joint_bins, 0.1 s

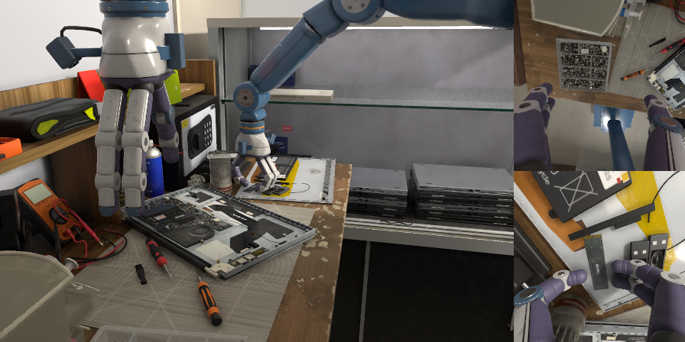R joints 100 20 55 -4 -44 -165, 627 -409 752, 0 0 -100, -85 52 0, 30, tips 0 -24 129, 12 23 131, -12 23 131. L joints 130 0 65 0 -65 90, 659 225 1011, 0 0 -100, 0 -100 0, 126, tips 0 75 145, 12 -74 147, -12 -74 147. Torso joints 713. Camera 508 638 1153, 10 -94 -32, -99 -10 -1

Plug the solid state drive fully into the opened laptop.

128 128 128 128 128 128 39 128 131 128 128 126 128 128 126 128 128 128 128 128 128 128 255 128 128 128 128 128 128 128 128 128 128
